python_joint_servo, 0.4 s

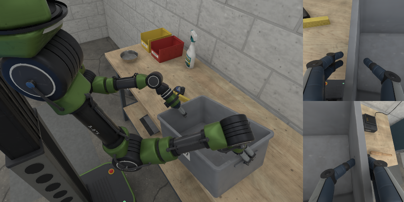R joints 33 16 106 27 -110 54, 567 -494 1133, 47 -39 -79, -1 -90 44, 0, tips 0 -3 143, 12 11 147, -12 9 147. L joints -34 11 91 29 -56 109, 562 -131 1030, 46 -12 -88, 0 -99 13, 48, tips 0 33 146, 12 -32 147, -12 -32 147. Torso joints 798. Camera 110 -616 1759, 35 61 -71, 87 -50 0
right.servo_j([0.578, 0.285, 1.852, 0.476, -1.921, 0.939])
right.gripper.move(0.000)
right.move_thumb(0.000, -0.003, 0.143)
right.move_index(0.012, 0.011, 0.147)
right.move_middle(-0.012, 0.009, 0.147)
left.servo_j([-0.593, 0.198, 1.593, 0.510, -0.982, 1.904])
left.gripper.move(0.048)
left.move_thumb(0.000, 0.033, 0.146)
left.move_index(0.012, -0.032, 0.147)
left.move_middle(-0.012, -0.032, 0.147)
torso.move(0.798)

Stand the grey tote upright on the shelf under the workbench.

right.servo_j([0.577, 0.286, 1.857, 0.477, -1.927, 0.941])
right.move_thumb(0.000, 0.022, 0.126)
right.move_index(0.012, -0.015, 0.134)
right.move_middle(-0.012, -0.013, 0.135)
left.servo_j([-0.597, 0.215, 1.537, 0.523, -0.944, 1.882])
left.gripper.move(0.033)
left.move_thumb(0.000, 0.025, 0.146)
left.move_index(0.012, -0.024, 0.147)
left.move_middle(-0.012, -0.024, 0.147)
